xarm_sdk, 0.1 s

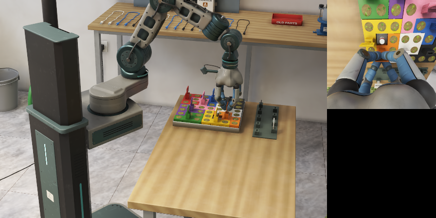R 406 -298 887, 0 0 -100, 98 -20 0, 4, tips 0 -11 157, 11 0 157, 0 13 157, -13 0 157. Base. Camera -1010 -1463 1740, 61 66 -43, 73 -68 1
arm.set_servo_cartesian([406.3, -298.0, 887.3, -179.8, 0.2, 78.5])
arm.set_gripper_position(22)
arm.move_thumb(0.0, -10.6, 157.3)
arm.move_index(11.1, 0.0, 156.8)
arm.move_middle(0.0, 12.6, 156.8)
arm.move_ring(-12.6, 0.0, 157.2)
base.move(0.0, 0.0, 0.0)

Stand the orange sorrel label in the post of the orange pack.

arm.set_servo_cartesian([406.4, -297.9, 881.1, -179.8, 0.2, 78.5])
arm.set_gripper_position(0)
arm.move_thumb(0.0, 1.5, 150.6)
arm.move_index(-5.9, -2.0, 146.8)
arm.move_middle(0.0, -4.3, 147.2)
arm.move_ring(5.4, -2.0, 147.2)
